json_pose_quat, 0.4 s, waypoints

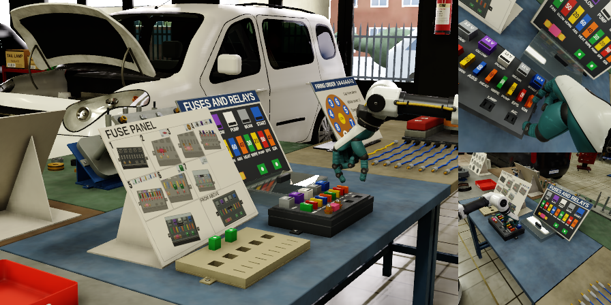R 403 -676 91, -17 10 -98, 86 -47 -19, 24, tips 15 19 124, 15 74 125, 7 43 74, -10 40 66, -21 39 59. Base. Camera 590 918 457, 8 -98 -19, -100 -8 1
{"arm": {"position": [0.403, -0.676, 0.091], "rotation": [0.085, -0.857, -0.506, 0.049], "gripper": 0.024, "thumb": [0.015, 0.019, 0.124], "index": [0.015, 0.074, 0.125], "middle": [0.007, 0.043, 0.074], "ring": [-0.010, 0.040, 0.066], "little": [-0.021, 0.039, 0.059]}, "base": [0.000, 0.000, 0.000]}

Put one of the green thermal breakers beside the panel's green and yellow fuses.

{"arm": {"position": [0.403, -0.676, 0.103], "rotation": [0.085, -0.857, -0.505, 0.048], "gripper": 0.025, "thumb": [0.015, 0.020, 0.124], "index": [0.015, 0.075, 0.126], "middle": [0.006, 0.043, 0.074], "ring": [-0.010, 0.040, 0.065]}}
